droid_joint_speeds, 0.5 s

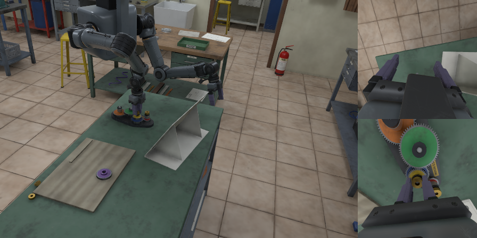R joints 102 5 -134 124 -47 -12 -159, 282 -63 87, 0 0 -100, 1 100 0, 27. L joints 24 0 11 92 -8 -96 -3, 608 310 152, 34 0 -94, 0 -100 0, 94. Torso joints 536. Base. Camera 1355 -1163 1031, -48 69 -54, 79 61 8

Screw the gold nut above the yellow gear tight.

[-0.14, 0.12, 0.15, -0.01, -0.21, -0.05, 1.47, 1.00, 0.00, 0.00, 0.00, 0.00, 0.00, 0.00, 0.00, 0.00, -0.001, 0.000, 0.000, 0.000]
